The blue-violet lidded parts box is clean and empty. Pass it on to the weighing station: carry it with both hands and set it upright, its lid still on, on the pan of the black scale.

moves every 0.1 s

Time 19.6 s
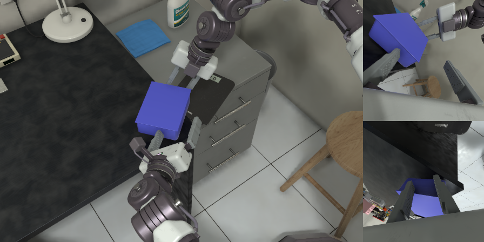C554 R494710429458590492589539477044e581637454 L497700391524524594582443494104e525666277

R504496502500497501500 L511496508502500500500
R509495509500496501500 L518496516503499500500
R516494518501494501500 L528496525503497500500
R521494524501492501500 L534496531504495501500
R524493529502491501500 L539495536504494501500
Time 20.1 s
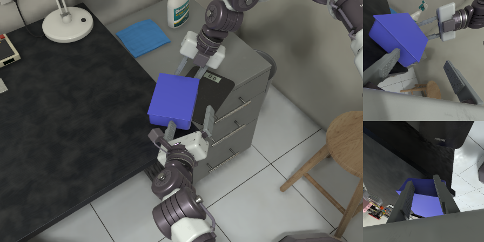C554 R501709438458590491590540485044e588638456 L507699400516521596583444499104e528673276

R525493530502491501500e527508503 L540495538504493501500e510514512
R526493532502490501500 L541495540504493501500e519526522
R526493531502490501500 L541495540505493501500e524530527
R525494529502491501500 L539495538505493500500
R523493526502492501500 L536494535504494501500
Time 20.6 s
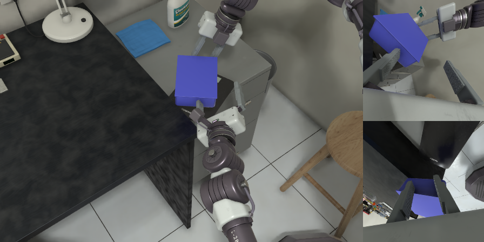C554 R513706455458590489591542501044e601642456 L524698419501517599583445509104e537686285

R519495520501493501500e513497500 L530495529503496501500
R514496513500494501500e508496500 L522496521503498500500
R507497505e503496500 L513496512
L506496506502501500500
hold
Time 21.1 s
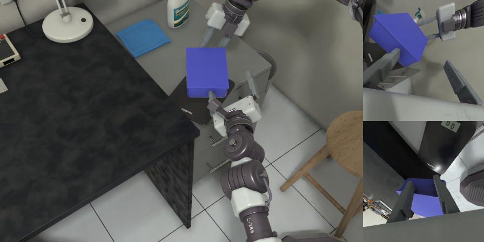C554 R517705461459590488590542507044e605641456 L531698425496515599582445512104e543691291

hold
hold
R502500496 L503498502
R501504496e498505500 L503502502e501503505
R501510496e498511500 L503508502e501509505
R501515496e498517500 L503514502e500515505
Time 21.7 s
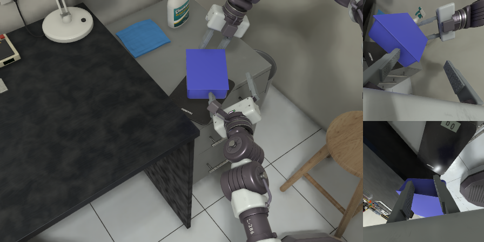C554 R518708461458590488590543506044e605643456 L531700425496515599582445512104e543693291

R501520496e498520500 L503519502e501519505
R501526495e499522500 L503524502e502522505
R501526495e499522500 L503524502e502522505
R501522495e498522500 L503521502e501521505
R501519495e498522500 L502519502e500520505
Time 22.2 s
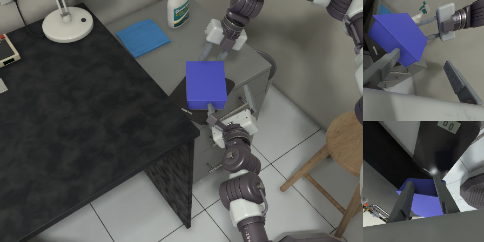C554 R518720461458590488590543506044e606654456 L531713425496515599582445512104e543704291

R501519496e498522500 L502518502e500520505
R501521496e498523500 L503519502e500520505
R501521496e498522500 L503519502e500520505
R501521495e498522500 L503520502e500520505
R501520495e498522500 L502519502e500520505
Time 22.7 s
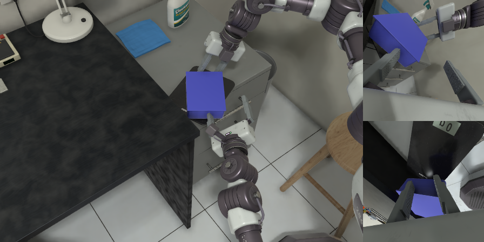C554 R518731461458590488590543506044e606665456 L531724425496515599582445512104e543716291

R501521495e498523500 L502520502e500520505
R501520496e498522500 L502519502e500520505
R501521496e498523500 L503520502e501521505
R500519496e497522500 L503518502e500520505
R500520496e497522500 L502518502e500520505
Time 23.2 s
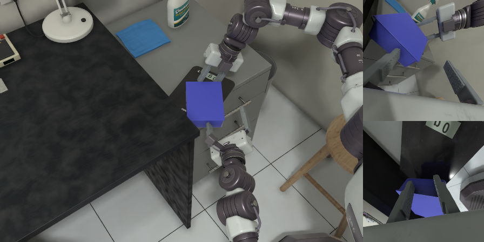C554 R518743461458590488590543506044e606677456 L531735425496515599582445512104e543727291

R500521496e498522500 L502519502e500520505
R501520496e498522500 L502518502e500520505
R501515496e498522500 L503515502e499518504
R501509495e498517500 L502508502e498512504
L502502502
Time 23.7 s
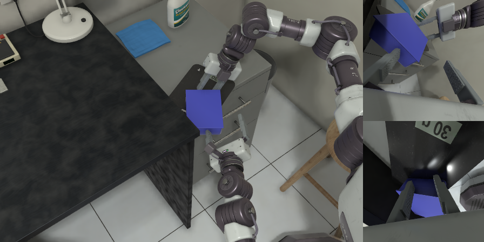C554 R518752461458590488590543506044e605687456 L531745425496515599582445512104e543737291

hold
hold
hold
hold
R501498500 L503497498
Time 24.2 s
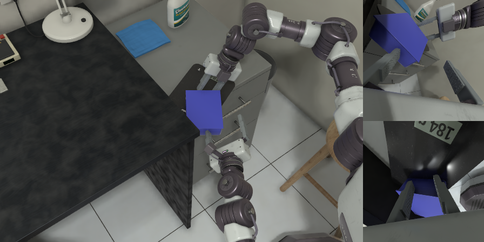C554 R518752461458590488590543506044e605688456 L531745425496515599582445512104e543737291

R501496504 L503496494
R500495508 L502497491
R500496508500500500500e496495500 L501498490
R501497505e497496500 L501498493
Re498498501
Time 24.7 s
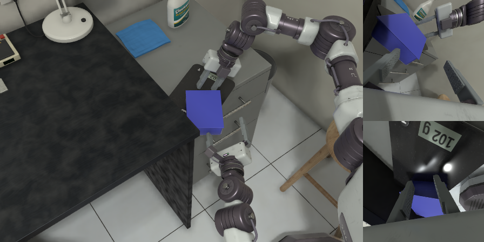C554 R517751464459590487590542507044e604686456 L532744422497514599583445510104e542738288

hold
hold
R503487500500500500531 L501491493
R505477500e500493501 L501484488
R506475498501498499500e497490500 L502485487e495495494
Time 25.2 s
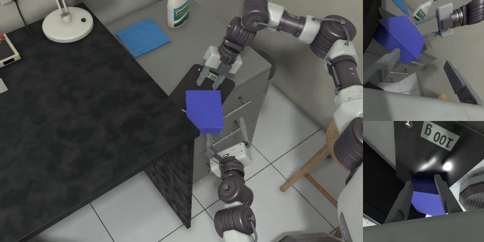C554 R518746465459590487590543507052e604685456 L532741420497514599583445510104e540737286

R506481495502496497500e493490500 L505493490e498501493
R506485494503495496500e492490499 L505498491
R506486494503495495500e492486499 L504498491
R506485494503496496500e493480498 L504497491
R507485490502495495500e494477498 L507498488
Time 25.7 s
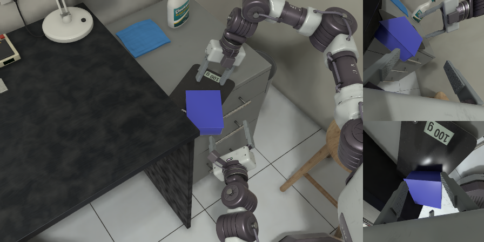C554 R521738462465593488592536515075e602678456 L534739415497514599583445510104e540738281

R509484476503493494500e495474497 L513499478
R510486461504491492500e494472496 L519500466
R510491453505492493500e493473495 L523501458
R508498452504493494500e490478495 L525500457
R506504454503493494500e486483496 L526500457
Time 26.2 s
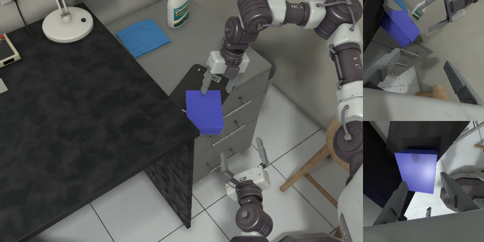C554 R525733445478597491593524529075e600665454 L542739399497514599583445510104e542743266

R505508457503493494500e482485496 L526499455
R504512462503493494500e479483494 L527499452
R503516466503493494500e476480492 L526499456
R502525472503492493500e469478489 L517499471
R501533477504491492500e458478484 L508499487
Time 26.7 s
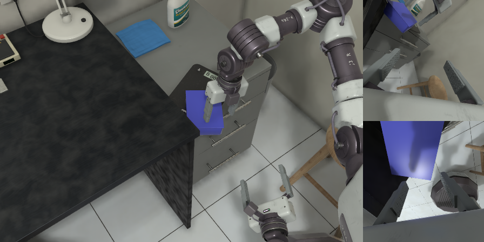C554 R527741426490599495590511542075e588655450 L554739378497514599583445510104e547747246

R499537486504491492500e457487485 L502500497
R499534494504492493500
R499522500
R500509501501498499500
hold
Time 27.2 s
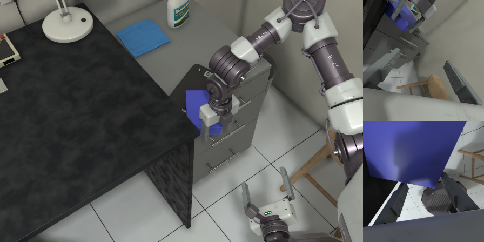C554 R526755423500600500586500552075e573652445 L554739377497514599583445510104e547747246

hold
hold
hold
R499499504
R496499509
R493498512500502500500
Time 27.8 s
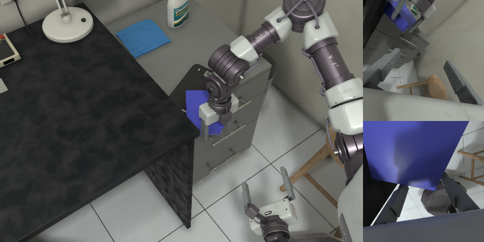C554 R525755425500600500585500552075e573652445 L554739377497514599583445510104e547747246

R492498512500504500500
R491497513500507500500
R490497513500509501500
R490496513500510501500
R491496513500510500500
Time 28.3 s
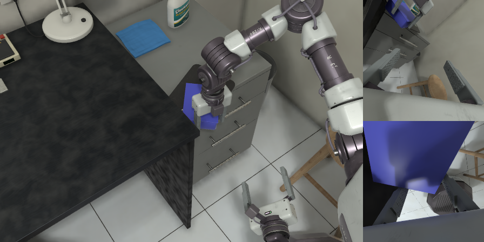C554 R520754431500600499591500541075e572652445 L554739377497514599583445510104e547747246

R491496513501510500500
R491497514501510500500
R492497514500510500500
R493498515500510500500
R494499514500510500500
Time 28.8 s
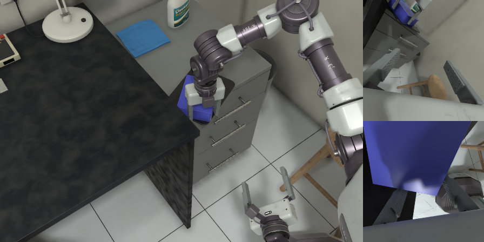C554 R516753439500600500597500524075e570652444 L554739377497514599583445510104e547747246

R494499514501510500500
R495499513501509501500
R496499511500507501500
R499499507500505500500
hold
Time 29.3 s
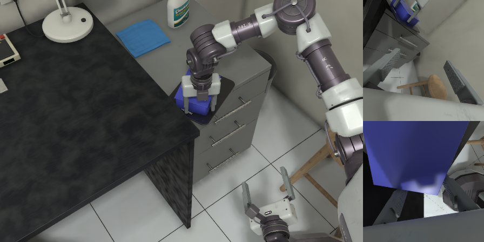C554 R513753445500600500599500511075e568653444 L554739377497514599583445510104e547747246

hold
hold
R502490493501499501529
R503484487503498501500
R506494484507496501500
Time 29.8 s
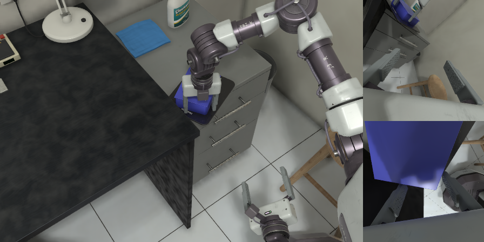C554 R513750443499600502599500511084e569651443 L554739377497514599583445510104e547747246

R509510485511494502500
R509517489510494502500
R506514493508496501500
R504510497506497501500
R503507498506497501500
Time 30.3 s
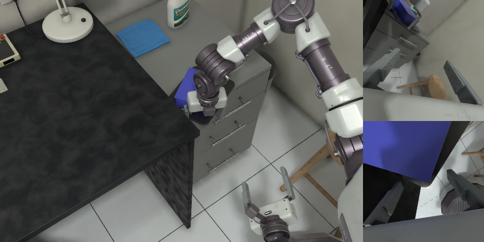C554 R516756438497598517598500520104e566651442 L554739377497514599583445510104e547747246

R503505499505497501500
R502504500505497501500
hold
hold
hold
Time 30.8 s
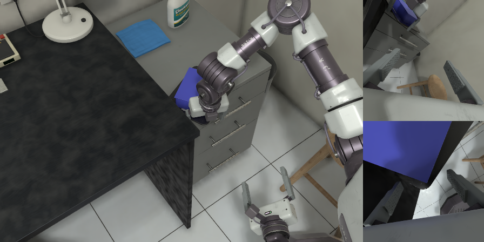C554 R517758438495597523597500523104e564651441 L554739377497514599583445510104e547747246

R500500504
R498500509
R495499514500501500500
R493498517500503500500
R492497519501504500500
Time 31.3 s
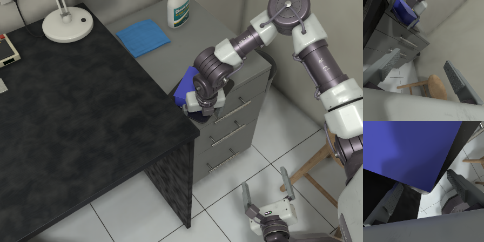C554 R514758444495597522598500521104e564652442 L554739377497514599583445510104e547747246

R491497520501505500500
R491497521501506501500
R491497520501506501500
R492498520501505500500
R492498519501505500500
